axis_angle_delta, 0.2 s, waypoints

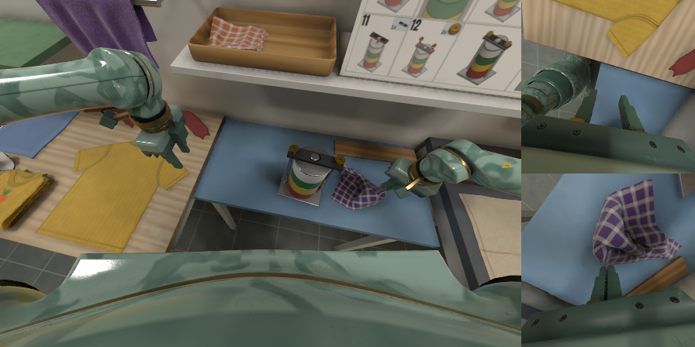R 361 -415 74, 18 -1 -98, 65 75 11, 2. L 386 204 212, 0 1 -100, 99 -16 0, 40. Base. Camera 127 -1 586, 48 0 -88, -1 -100 0

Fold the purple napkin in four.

right position: -2.3 0.6 1.5; rotation: 0.20 0.62 -0.76 4.0; gripper: 0.0
left position: 0.0 0.0 0.0
base: 0.0 0.0 0.0
